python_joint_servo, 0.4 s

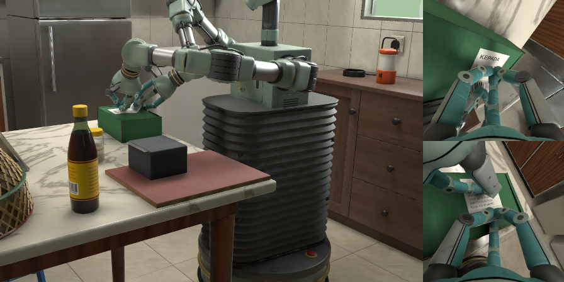R joints 134 -8 -132 113 -124 95 31, 520 -70 95, 66 -48 -57, -61 -79 -5, 0, tips 0 -6 147, 4 3 145, -7 5 145. L joints 100 15 -92 71 -80 75 0, 582 -67 96, 0 -60 -80, 87 -40 30, 0, tips 0 7 146, 7 -4 147, -6 -4 147. Torso joints 137. Base. Camera 1167 1527 453, -49 -83 -27, -86 50 2
right.servo_j([2.332, -0.140, -2.299, 1.967, -2.173, 1.651, 0.537])
right.gripper.move(0.000)
right.move_thumb(0.000, -0.006, 0.147)
right.move_index(0.004, 0.003, 0.145)
right.move_middle(-0.007, 0.005, 0.145)
left.servo_j([1.743, 0.270, -1.599, 1.234, -1.404, 1.316, 0.000])
left.gripper.move(0.000)
left.move_thumb(0.000, 0.007, 0.146)
left.move_index(0.007, -0.004, 0.147)
left.move_middle(-0.006, -0.004, 0.147)
torso.move(0.137)
base.move(0.000, 0.000, 0.000)

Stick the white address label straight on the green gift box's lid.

right.servo_j([2.336, -0.138, -2.298, 1.967, -2.169, 1.651, 0.532])
right.move_thumb(0.000, -0.011, 0.145)
right.move_index(0.009, 0.005, 0.144)
right.move_middle(-0.010, 0.006, 0.144)
left.servo_j([1.723, 0.275, -1.603, 1.251, -1.413, 1.291, 0.013])
left.move_thumb(0.000, 0.004, 0.144)
left.move_index(0.002, -0.001, 0.144)
left.move_middle(-0.001, -0.002, 0.144)
